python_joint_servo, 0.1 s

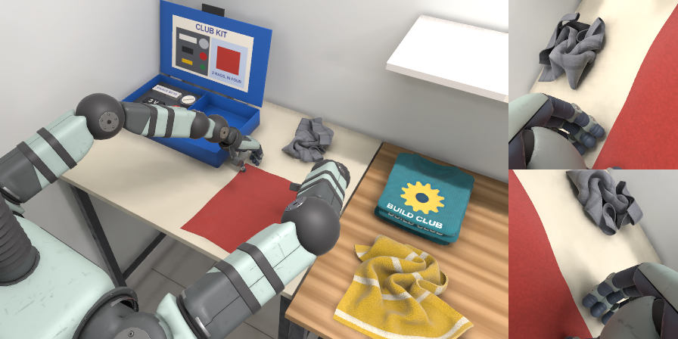R joints 108 24 39 64 22 -14 -52, 678 -213 13, -2 0 -100, 95 32 -2, 32, tips 13 17 105, 17 62 105, 3 62 105, -11 62 102. L joints 110 -9 19 57 10 -15 -14, 680 24 13, 0 0 -100, -95 30 0, 32, tips 13 -17 104, 18 -62 105, 4 -61 105, -10 -62 102. Torso joints 638. Base. Camera -35 -469 853, 59 40 -70, 55 -84 -1
right.servo_j([1.880, 0.412, 0.675, 1.113, 0.382, -0.236, -0.902])
right.gripper.move(0.032)
right.move_thumb(0.013, 0.017, 0.105)
right.move_index(0.017, 0.062, 0.105)
right.move_middle(0.003, 0.062, 0.105)
right.move_ring(-0.011, 0.062, 0.102)
left.servo_j([1.917, -0.160, 0.327, 1.002, 0.179, -0.257, -0.237])
left.gripper.move(0.032)
left.move_thumb(0.013, -0.017, 0.104)
left.move_index(0.018, -0.062, 0.105)
left.move_middle(0.004, -0.061, 0.105)
left.move_ring(-0.010, -0.062, 0.102)
torso.move(0.638)
base.move(0.000, 0.000, 0.000)

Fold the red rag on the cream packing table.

right.servo_j([1.873, 0.408, 0.675, 1.106, 0.380, -0.238, -0.901])
right.move_thumb(0.013, 0.017, 0.104)
right.move_middle(0.003, 0.061, 0.105)
left.servo_j([1.910, -0.163, 0.327, 0.994, 0.179, -0.258, -0.238])
left.move_thumb(0.012, -0.017, 0.104)
left.move_index(0.018, -0.061, 0.105)
left.move_ring(-0.010, -0.063, 0.102)
